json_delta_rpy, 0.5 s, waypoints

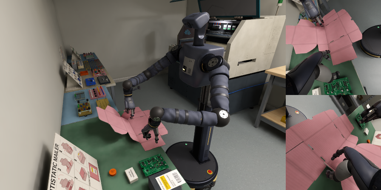R 565 -88 936, 20 -35 -92, -12 92 -38, 51, tips 20 21 124, 21 74 125, 4 100 121, -10 40 67, -21 39 61. L 521 298 958, -8 26 -96, -27 92 27, 71, tips 21 -33 125, 25 -133 108, 6 -106 126, -10 -41 66, -21 -39 61. Base. Camera 790 947 1613, -28 -85 -45, -94 34 -5

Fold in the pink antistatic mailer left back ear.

{"right": {"position": {"x": 12.1, "y": 0.0, "z": 2.0}, "rotation": {"roll": 0.0, "pitch": -0.1, "yaw": 0.0}, "thumb": {"thumb_x": 0.0, "thumb_y": 0.0, "thumb_z": 0.3}, "index": {"index_x": 0.0, "index_y": -0.6, "index_z": -0.2}, "middle": {"middle_x": 0.2, "middle_y": -0.2, "middle_z": 0.6}, "ring": {"ring_x": 0.0, "ring_y": 0.2, "ring_z": -0.3}, "little": {"little_x": 0.2, "little_y": 0.3, "little_z": 0.1}}, "left": {"position": {"x": -0.4, "y": 0.1, "z": -0.1}, "grip": 0.75, "thumb": {"thumb_x": -0.4, "thumb_y": 0.4, "thumb_z": -0.1}, "index": {"index_x": 0.0, "index_y": -2.5, "index_z": -2.3}, "middle": {"middle_x": 0.1, "middle_y": 0.0, "middle_z": 0.0}, "ring": {"ring_x": 0.0, "ring_y": -0.1, "ring_z": -0.1}, "little": {"little_x": 0.2, "little_y": -0.6, "little_z": 0.4}}}
